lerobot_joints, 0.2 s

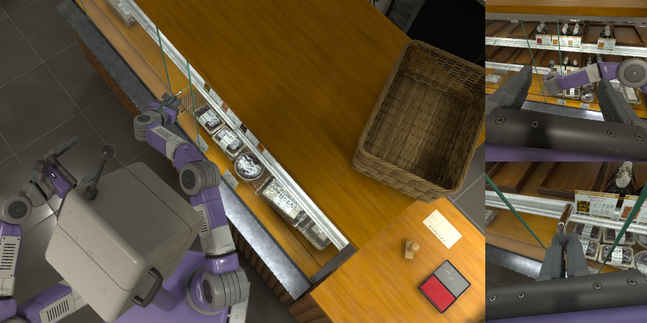R joints -25 77 22 58 73 -65 103, 667 114 413, 81 -25 -54, -30 -96 0, 10. L joints -17 -50 -14 124 14 45 123, 272 230 782, 82 -50 -29, -56 -81 -20, 94. Torso joints 279. Camera -137 -215 1922, 37 3 -93, 15 -99 3
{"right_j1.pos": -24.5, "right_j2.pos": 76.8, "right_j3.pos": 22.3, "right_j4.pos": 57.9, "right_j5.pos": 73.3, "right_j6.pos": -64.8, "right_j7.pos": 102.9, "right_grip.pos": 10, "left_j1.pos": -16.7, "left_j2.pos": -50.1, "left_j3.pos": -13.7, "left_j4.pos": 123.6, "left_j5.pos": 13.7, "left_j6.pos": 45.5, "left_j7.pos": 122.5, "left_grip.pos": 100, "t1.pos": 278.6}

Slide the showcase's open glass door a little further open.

{"right_j1.pos": -24.3, "right_j2.pos": 76.4, "right_j3.pos": 22.3, "right_j4.pos": 58.7, "right_j5.pos": 72.2, "right_j6.pos": -63.0, "right_j7.pos": 103.0, "right_grip.pos": 30, "left_j1.pos": -16.9, "left_j2.pos": -49.9, "left_j3.pos": -14.1, "left_j4.pos": 123.5, "left_j5.pos": 13.7, "left_j6.pos": 45.5, "left_j7.pos": 122.3, "left_grip.pos": 100, "t1.pos": 278.7}
